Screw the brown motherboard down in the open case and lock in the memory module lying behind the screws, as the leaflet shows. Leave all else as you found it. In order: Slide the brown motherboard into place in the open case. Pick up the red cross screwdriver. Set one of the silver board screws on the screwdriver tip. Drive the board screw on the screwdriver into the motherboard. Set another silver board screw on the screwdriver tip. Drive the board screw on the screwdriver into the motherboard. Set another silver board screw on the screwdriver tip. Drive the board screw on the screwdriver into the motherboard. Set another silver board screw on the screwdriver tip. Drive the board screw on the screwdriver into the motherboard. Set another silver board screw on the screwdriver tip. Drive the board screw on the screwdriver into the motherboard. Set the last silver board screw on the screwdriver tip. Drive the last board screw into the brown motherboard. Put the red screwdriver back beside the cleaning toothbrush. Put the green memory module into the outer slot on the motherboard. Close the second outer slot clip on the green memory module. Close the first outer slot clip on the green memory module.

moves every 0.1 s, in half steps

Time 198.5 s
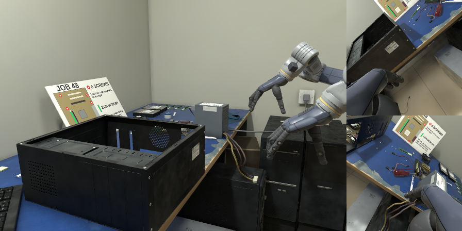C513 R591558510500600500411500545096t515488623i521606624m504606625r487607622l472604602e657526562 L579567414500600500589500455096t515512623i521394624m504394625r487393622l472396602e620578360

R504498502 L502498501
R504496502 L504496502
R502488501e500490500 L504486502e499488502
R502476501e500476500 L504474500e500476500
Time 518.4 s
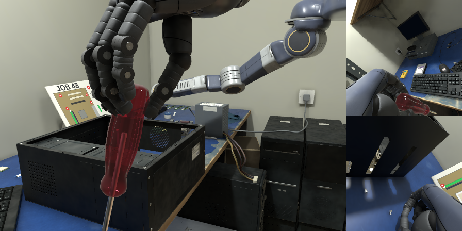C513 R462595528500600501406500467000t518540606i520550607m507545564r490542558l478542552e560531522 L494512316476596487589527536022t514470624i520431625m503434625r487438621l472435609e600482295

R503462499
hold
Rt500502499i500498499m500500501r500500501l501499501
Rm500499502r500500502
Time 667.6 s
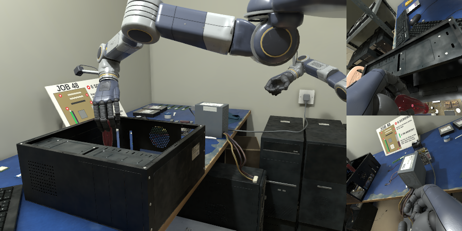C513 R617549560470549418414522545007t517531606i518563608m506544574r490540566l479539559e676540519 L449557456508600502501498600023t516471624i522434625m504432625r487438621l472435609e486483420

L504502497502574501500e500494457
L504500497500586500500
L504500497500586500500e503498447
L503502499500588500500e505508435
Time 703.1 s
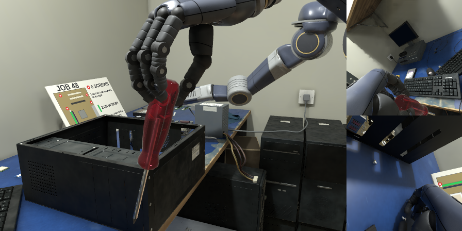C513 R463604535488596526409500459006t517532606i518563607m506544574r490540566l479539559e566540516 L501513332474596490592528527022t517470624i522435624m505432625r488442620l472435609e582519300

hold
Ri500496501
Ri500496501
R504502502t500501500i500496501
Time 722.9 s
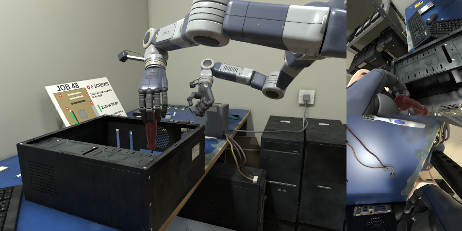C513 R520560528436524427550585484008t518531606i518563608m507544574r490540566l479539559e608539537 L485547439502600500509500600022t516470624i522435624m504432625r488441621l472435609e523486399

L501526498
L501534498499500502500r500501500
L501530498
L501520498
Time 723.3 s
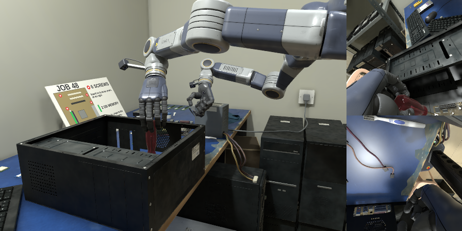C513 R519560528436524427550585484008t518531606i518563608m507544574r490540566l479539559e608539537 L484554439501600499509501600022t516470624i522435624m504432625r488440621l472435609e523490400

L502508496500500500500t504464483r500499500
L504500497
hold
Lt504463483r500501500
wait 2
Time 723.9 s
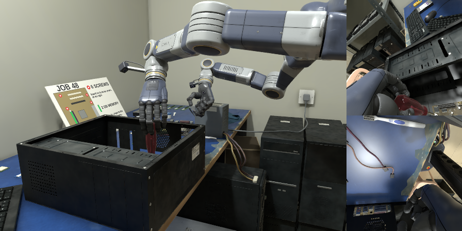C513 R520560528436524427550585484008t518531606i518563608m507544574r490540566l479539559e608539537 L484555439501600499509501600022t516470624i522435624m504432625r488440621l472435609e523491400

L502502496r500499500
L501504498
L501504498
L504504497r500501500
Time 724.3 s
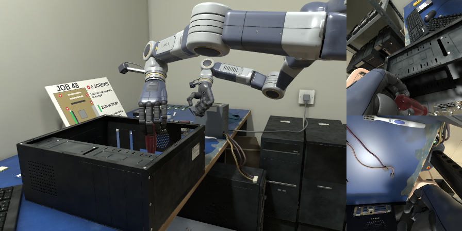C513 R519560528436524427550585484008t518531606i518563608m507544574r490540566l479539559e608539537 L484556439502600499509501600022t516470624i522435624m504432625r488440621l472435609e523491400

hold
L502502496
Lr500499500
hold
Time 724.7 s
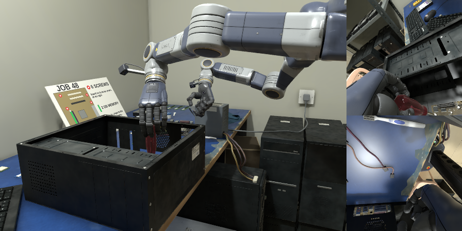C513 R520560528436524427550585484008t518531606i518563608m507544574r490540566l479539559e608539537 L484557439502600499509501600022t516470624i522435624m504432625r488441621l472435609e523492400

hold
L504500497500536500500r500501500e494482477
L504502497500572500500
L505502496500584500500e487464443
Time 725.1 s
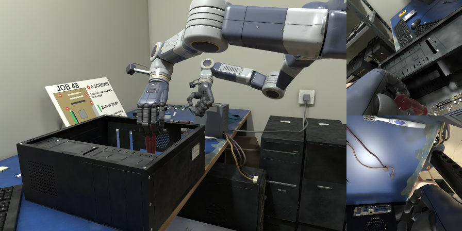C513 R520560528436524427550585484008t518531606i518563608m507544574r490540566l479539559e608538537 L484557439501600498535501594022t516470624i522435624m504432625r488440621l472435609e521488395

L505502496502584501500r500499500
L503502495500584500500e492466437
L504500497500584500500
L503500499500584500500r500501500
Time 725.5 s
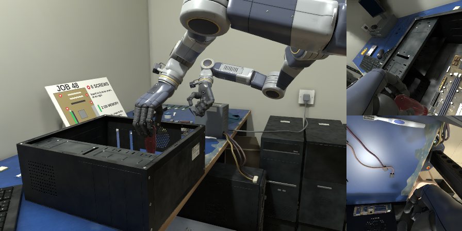C513 R520560528436524427550585484008t518531606i518563608m507544574r490540566l479539559e608539537 L485557439500600498585501553022t516470624i522435624m504432625r488440621l472435609e520480381

L502502496500584500500e500480426
L502502496502584501500
L504500497502584501500r500499500e507490422
L502500496500584500500
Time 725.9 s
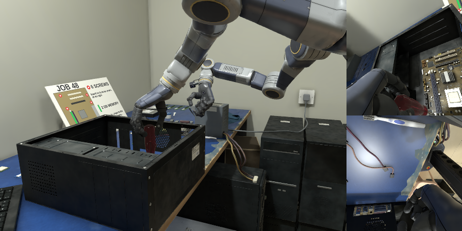C513 R520560528436524427550585484008t518531606i518563608m507544574r490540566l479539559e608539537 L485557439499600498600501490022t516470624i522435624m504432625r488441621l472435609e520476364

L500502496500582500500e510506429
L502502496501576498500r500501500
L503502495501572498500e512504452
L500502496501568498500
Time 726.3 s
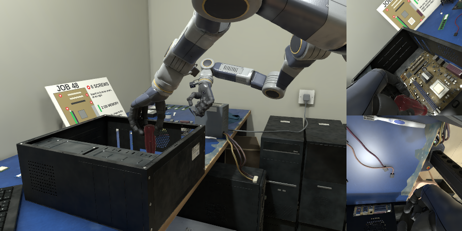C513 R520560528436524427550585484008t518531606i518563608m507544574r490540566l479539559e608539537 L486557439499600498576500435022t516470624i522435624m504432625r488440621l472435609e523477350

L496500495502562501500r500499500e502534465
L497500496503560499500e497568467
L499500497501562498500e494608472
Re496500500 L500500496500568500500r500501500e495626488
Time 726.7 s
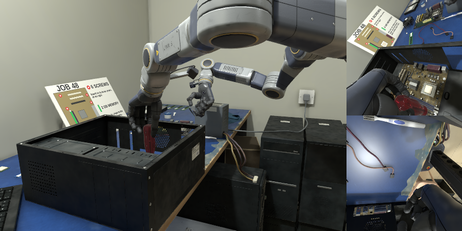C513 R520560528436524427550585484008t518531606i518563608m507544574r490540566l479539559e608539537 L486557439499600500538500407022t516470624i522435624m504432625r488440621l472435609e523491343

L499500493500574500500
L500500496500580500500
L501500498499584502500r500499500
L503500499499584502500
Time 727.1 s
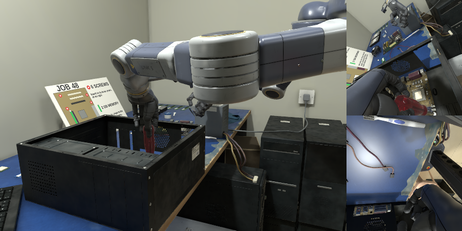C513 R520560528436524427550585484008t518531606i518563608m507544574r490540566l479539559e608539537 L485557438499600501479500402022t516470624i522435624m504432625r488441621l472435609e521507350

L501500498500584500500e481498589
L502500496500586500500
L502500496499570502500r500502499
L504500497499534502500
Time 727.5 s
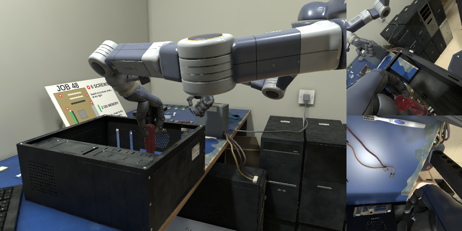C513 R519560528436524427550585484008t518531606i518563608m507544574r490540566l479539559e608539537 L485557438500600502427501431022t516470624i522435624m504432625r488440621l472435609e518506369

L502500496
hold
hold
L498498495
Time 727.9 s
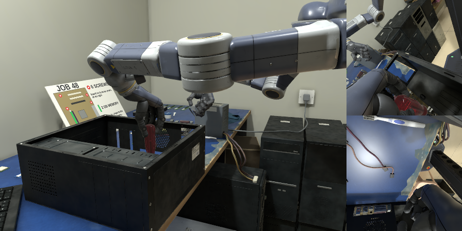C513 R520560528436524427550585484008t518531606i518563608m507544574r490540566l479539559e608539537 L485557438500600501425501434022t516470624i522435624m504432625r488441620l472435609e518506370

L497496494
L497494496
L500492496
L502490496
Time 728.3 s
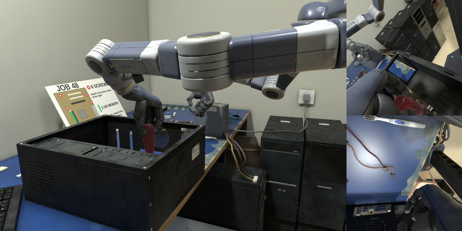C513 R519560528436524427550585484008t518531606i518563608m507544574r490540566l479539559e608539537 L484556438500600501425501434022t516470624i522435624m504432625r488441620l472435609e517505370

L504488497499494502500
L506484501499460502500e504498450
L508478502500422500500e511500406
L508476497503404499500e516494396
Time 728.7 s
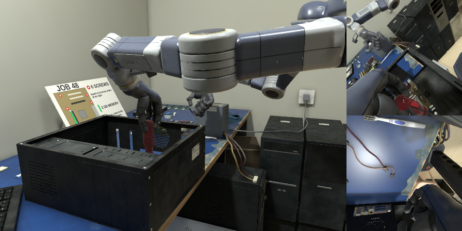C513 R519560528436524427550585484008t518531606i518563608m507544574r490540566l479539559e608538537 L485553438499600500448499414022t516470624i522435624m504432625r488441620l472435609e518504359

L506478497502400501500e522482406
L504484500502406501500e518460431
L504492502503416499500e515440454
L504500502503422499500e512436472
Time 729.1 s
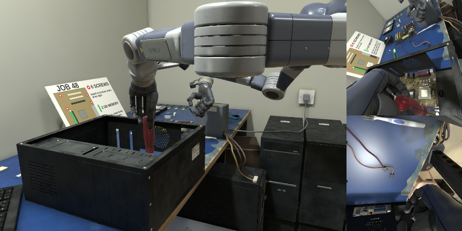C513 R520560528436524427550585484008t518531606i518563608m507544574r490540566l479539559e608539537 L485550438499600499516499401022t516470624i522435624m504432625r488441620l472435609e522496343

L502498501502428501500
L503500499502432501500e505424516
L503498499500432500500e505418534
L503496499501432498500e503430547
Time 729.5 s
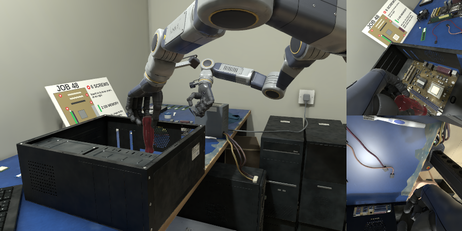C513 R520560528436524427550585484008t518531606i518563608m507544574r490540566l479539559e608539537 L485550439498600499565500424022t516470624i522435624m504432625r488441620l472435609e524479346

L503498499501430498500
L503500499500426500500
L500498500502412501500e490480576
L500498500502402501500
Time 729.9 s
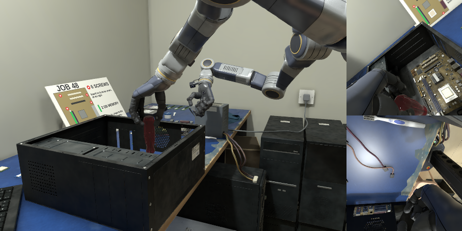C513 R520560528436524427550585484008t518531606i518563608m507544574r490540566l479539559e608539537 L485550439499600499596500472022t516470624i522435624m504432625r488441620l472435609e523471358

L500498500500398500500e489504598
L503500499498396499500
L502498496498396499500e497524597
L502500496501398498500
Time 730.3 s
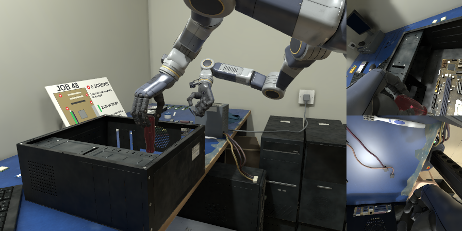C513 R519560528436524427550585484008t518531606i518563608m507544574r490540566l479539559e608539537 L484550439500600499588501548022t516470624i522435624m504432625r488441620l472435609e521473379

L502502496501398498500e503542585
L505506496499396497500
L505512496498398499500
L505518496500416500500e512552563
